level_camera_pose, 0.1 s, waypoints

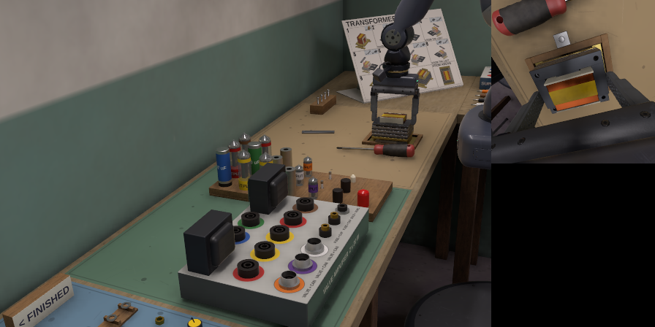R 376 463 1435, -1 100 0, -89 -1 46, 95. Base. Camera 1329, -2 37 93, 100 7 0
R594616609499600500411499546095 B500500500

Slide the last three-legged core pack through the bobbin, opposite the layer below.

R594616609499600500411499546110
